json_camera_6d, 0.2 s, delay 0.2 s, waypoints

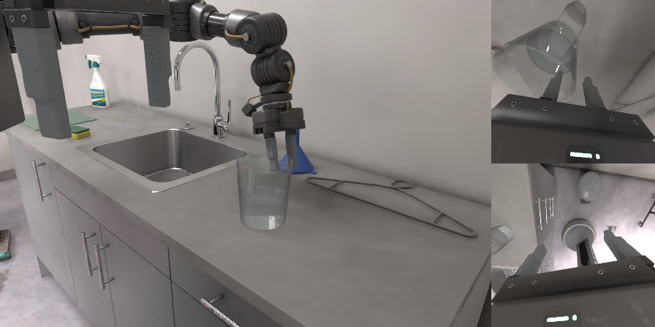R -111 -49 304, -1 93 36, -41 32 -85, 110. L 84 2 789, 12 99 7, 83 -14 54, 40. Camera 1317, 1 -93 -36
{"right": {"position": [-0.111, -0.049, 0.304], "rotation": [0.913, 0.151, -0.379, -0.408, 0.323, -0.854], "gripper": 0.110}, "left": {"position": [0.084, 0.002, 0.789], "rotation": [-0.547, 0.006, 0.837, 0.829, -0.140, 0.542], "gripper": 0.040}}

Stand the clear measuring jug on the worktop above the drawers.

{"right": {"position": [-0.111, -0.050, 0.304], "rotation": [0.917, 0.146, -0.372, -0.400, 0.324, -0.858], "gripper": 0.110}, "left": {"position": [0.078, -0.043, 0.786], "rotation": [-0.545, 0.008, 0.838, 0.829, -0.142, 0.541], "gripper": 0.040}}
